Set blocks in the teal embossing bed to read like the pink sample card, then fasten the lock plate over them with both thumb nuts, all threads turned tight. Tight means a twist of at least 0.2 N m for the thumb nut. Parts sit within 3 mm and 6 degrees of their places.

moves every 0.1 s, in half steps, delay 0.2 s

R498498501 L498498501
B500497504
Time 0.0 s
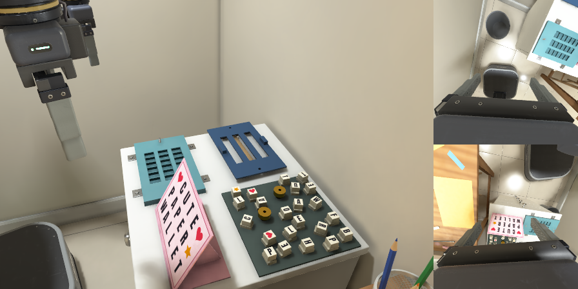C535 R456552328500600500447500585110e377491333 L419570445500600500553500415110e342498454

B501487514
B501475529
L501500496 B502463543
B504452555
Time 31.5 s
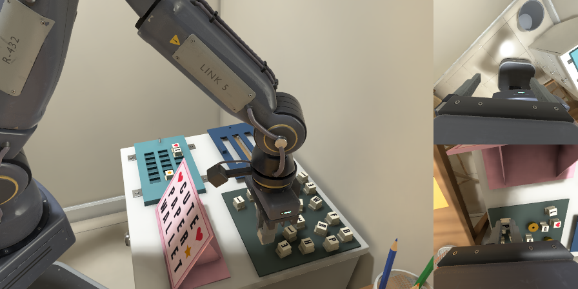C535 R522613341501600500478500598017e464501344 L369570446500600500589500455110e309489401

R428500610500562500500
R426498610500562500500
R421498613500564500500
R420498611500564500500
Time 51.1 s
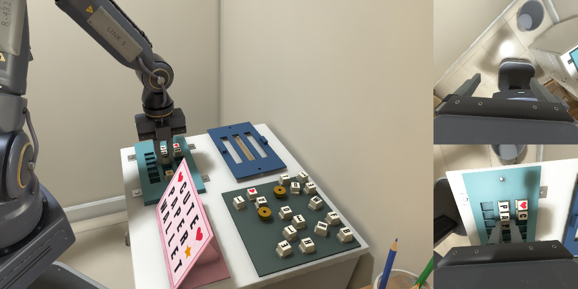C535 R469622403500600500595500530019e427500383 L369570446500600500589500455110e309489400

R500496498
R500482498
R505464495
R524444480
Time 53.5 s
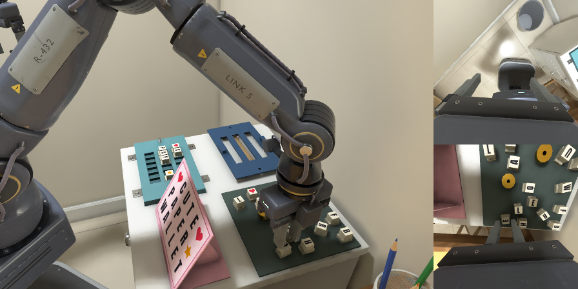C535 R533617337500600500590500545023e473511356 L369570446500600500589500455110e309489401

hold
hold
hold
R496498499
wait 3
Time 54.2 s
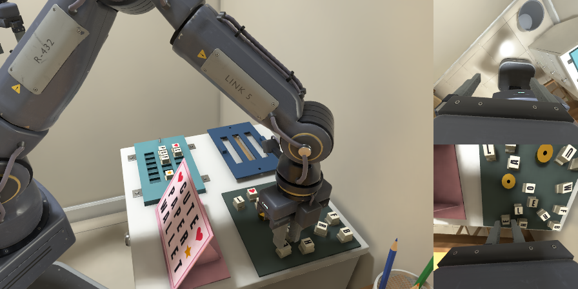C535 R533617337500600500590500545023e473511356 L369570446500600500589500455110e309489401

R498508500
R496520501500502500500
R496526501
R496522499500502500490
R498512498
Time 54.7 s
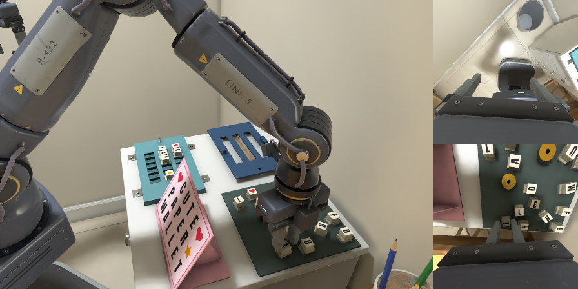C535 R533620338500600500590500544023e474512356 L369570446500600500589500455110e309489401

hold
hold
R498496500
R498482500
R495462503500494500500
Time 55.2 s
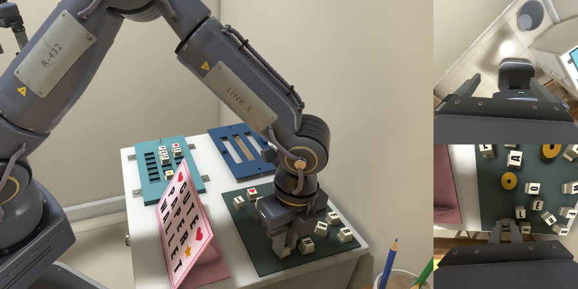C535 R533622337500600500590500543017e476514357 L369570446500600500589500455110e309489401

R482442521500472500500
R463436542500446500500
R447456563500422500500
R437482575500406500500
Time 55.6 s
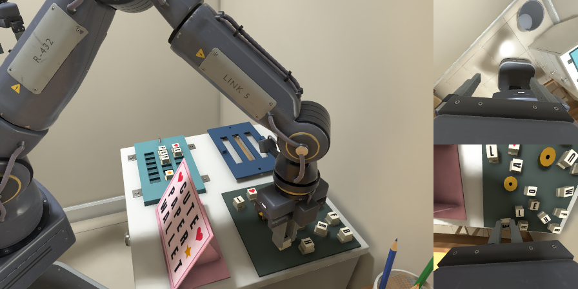C535 R531616339500600500586500551017e472509356 L369570446500600500589500455110e309489401

R434498579500400502500
R431498580500396502500
R431498580502396500500
R432498579502400500500
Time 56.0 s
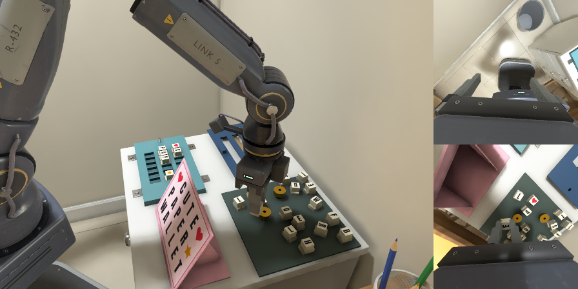C535 R519610354500600500539500592017e461500352 L369570446500600500589500455110e309489401

R432498580500398500500
R430498578500398500500
R427500573500398502500
R423498571500398502500
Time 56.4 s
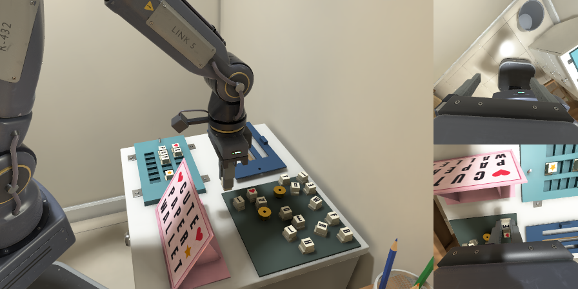C535 R505610371500600500464500593017e455496349 L369570446500600500589500455110e309489401

R420498566502398500500e483492505
R415498559502398500500
R414498553500400500500
R415502551500404500500
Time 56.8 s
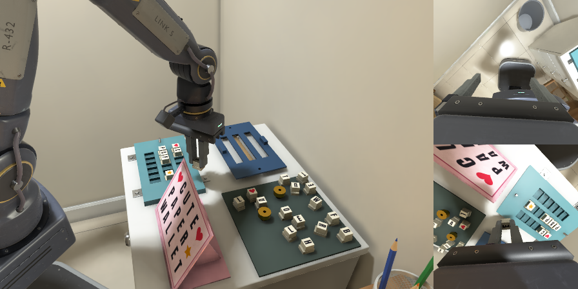C535 R489610387500600500410500543017e451494349 L369570446500600500589500455110e309489401

R436516538500428502500
R459528523500456502500
R482526509502480500500
R494516501502494500500
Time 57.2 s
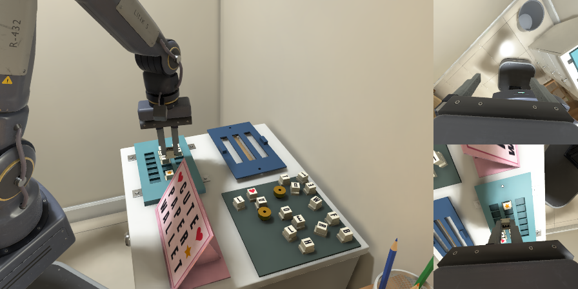C535 R472612397500600500402500478017e450494352 L369570446500600500589500455110e309489401

hold
hold
R500498500
hold
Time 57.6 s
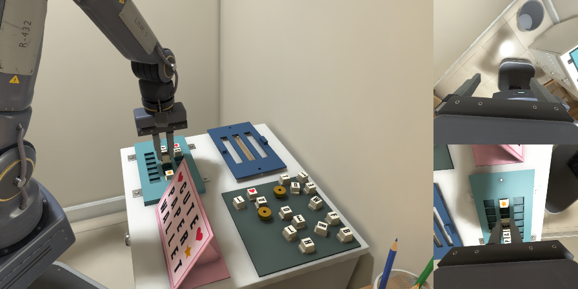C535 R470616398500600500405500469017e451495355 L369570446500600500589500455110e309489400

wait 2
R500508498
R500514498
R500518498
R498520498
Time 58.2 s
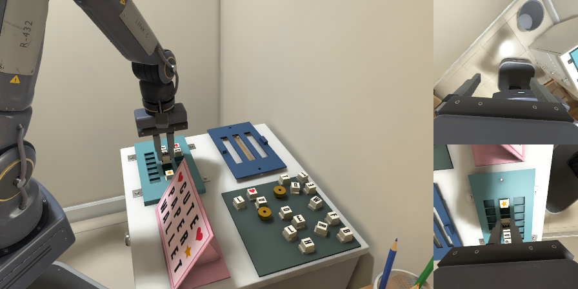C535 R470617398500600500405500470017e451495356 L369570446500600500589500455110e309489401

R498518498
R500514498
R498510498
R498508500500500500510
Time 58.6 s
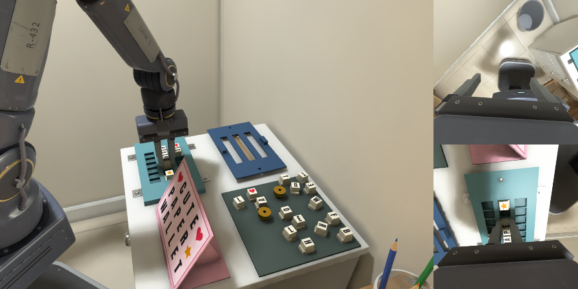C535 R470621398500600500405500470017e452497359 L369570446500600500589500455110e309489401

R498502500500500498506
hold
R500500498500500500500
R500496498
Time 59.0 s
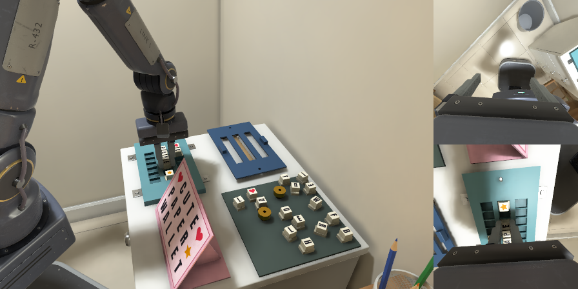C535 R470622398501600500405501470018e453497360 L369570446500600500589500455110e309489401

R500480498
R505462497500502500500
R530446481500508500500
R558442462500516500500
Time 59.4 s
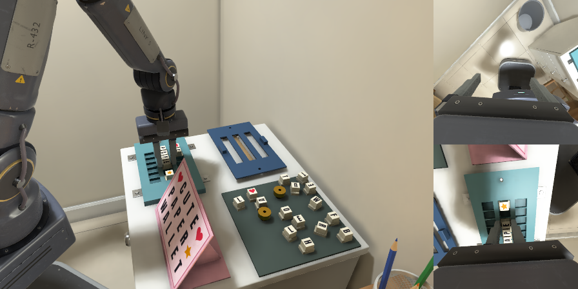C535 R471620398500600500405500470023e452497359 L369570446500600500589500455110e309489401

R586460445500524500500
R604484437500528500500
R613498432500530500500
R609500431500530500500
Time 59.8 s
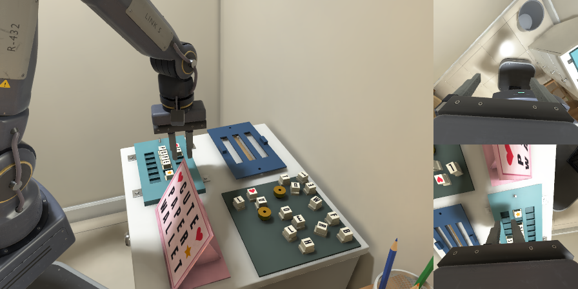C535 R484610390500600500401500483023e452494348 L369570446500600500589500455110e309489401

R609500431500530498500
R611498430498530498500
R611498432498528500500
R611500432500528500500
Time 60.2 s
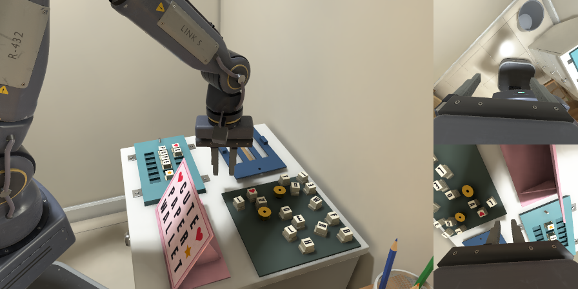C535 R508611375500600500400500505023e459497346 L369570446500600500589500455110e309489401

R611500432500530498500
R609498433500530498500
R609498433500530498500
R604502435500528498500
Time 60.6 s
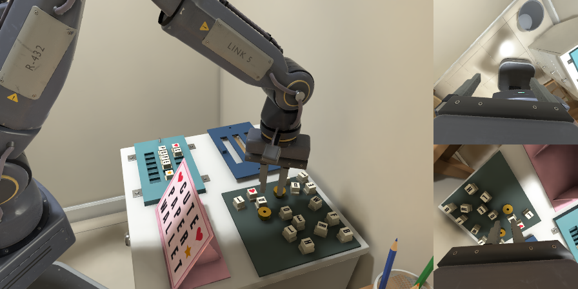C535 R529611363500600500403500523023e469505347 L369570446500600500589500455110e309489401

R579518450500522498500
R549534469500514500500
R519530487
R505516497e508514510
